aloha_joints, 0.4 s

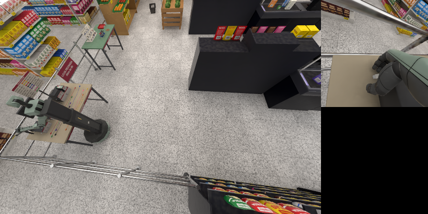R joints -9 40 60 -20 -85 63, 775 67 29, -7 21 -98, 59 -78 -21, 55, tips 20 19 149, 27 93 150, 5 93 150, -16 94 146. Torso joints 653. Base. Camera -1647 870 1871, 0 -44 -90, -99 15 -7
[-0.164, 0.691, 1.044, -0.356, -1.475, 1.106, 0.48, 0.020, 0.019, 0.149, 0.027, 0.093, 0.150, 0.005, 0.093, 0.150, -0.016, 0.094, 0.146, 0.653, 0.000, 0.000, 0.000]

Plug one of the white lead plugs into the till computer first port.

[-0.203, 0.732, 0.970, -0.367, -1.457, 1.154, 0.47, 0.019, 0.019, 0.149, 0.027, 0.093, 0.150, 0.005, 0.093, 0.149, -0.016, 0.094, 0.146, 0.653, 0.000, 0.000, -0.001]
